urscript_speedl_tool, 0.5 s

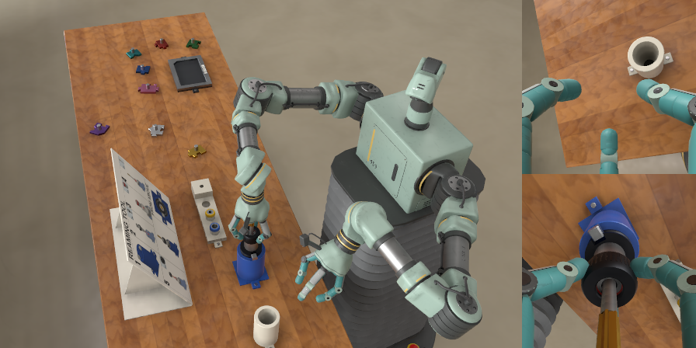R 17 1333 1072, 1 100 0, -72 1 69, 43, tips 0 -29 146, 26 15 146, -25 15 146. L 155 1261 838, -51 80 -31, -45 6 89, 58, tips 0 37 147, 32 -19 147, -32 -18 147. Base. Camera 1510, 2 71 70, 100 -3 0

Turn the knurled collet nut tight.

speedl(in_tool([-0.001, 0.003, 0.000, 0.00, 0.02, 2.13]), a=5) # right
rq_move(205) # right
set_thumb([0.000, 0.000, 0.000]) # right
set_index([0.000, 0.000, 0.000]) # right
set_middle([0.000, 0.000, 0.000]) # right
speedl(in_tool([0.000, 0.000, 0.000, 0.00, 0.00, 0.00]), a=5) # left
rq_move(151) # left
set_thumb([0.000, 0.000, 0.000]) # left
set_index([0.000, 0.000, 0.000]) # left
set_middle([0.000, 0.000, 0.000]) # left
set_base([0.000, 0.000, 0.000])
